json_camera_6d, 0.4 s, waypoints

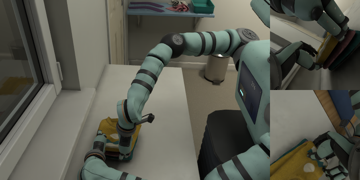R -37 209 851, -11 29 95, -15 94 -31, 32, tips 12 17 105, 18 62 105, 3 62 105. L -133 203 861, -23 27 94, -15 94 -31, 34, tips 13 -16 104, 18 -63 105, 3 -63 105. Base. Camera 1542, 1 -82 -58
{"right": {"position": [-0.037, 0.209, 0.851], "rotation": [0.983, 0.176, 0.055, -0.151, 0.940, -0.305], "gripper": 0.032, "thumb": [0.012, 0.017, 0.105], "index": [0.018, 0.062, 0.105], "middle": [0.003, 0.062, 0.105]}, "left": {"position": [-0.133, 0.203, 0.861], "rotation": [0.962, 0.211, 0.173, -0.151, 0.939, -0.308], "gripper": 0.034, "thumb": [0.013, -0.016, 0.104], "index": [0.018, -0.063, 0.105], "middle": [0.003, -0.063, 0.105]}, "base": [0.000, 0.000, 0.000]}

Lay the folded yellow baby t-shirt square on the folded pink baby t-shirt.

{"right": {"position": [-0.038, 0.210, 0.849], "rotation": [0.982, 0.181, 0.051, -0.154, 0.929, -0.337], "gripper": 0.042, "thumb": [0.012, 0.012, 0.105], "index": [0.018, 0.066, 0.106], "middle": [0.003, 0.066, 0.105]}, "left": {"position": [-0.134, 0.204, 0.859], "rotation": [0.961, 0.220, 0.168, -0.153, 0.928, -0.340], "gripper": 0.042, "thumb": [0.013, -0.012, 0.104], "index": [0.018, -0.067, 0.105], "middle": [0.003, -0.067, 0.105]}, "base": [0.000, 0.000, 0.000]}
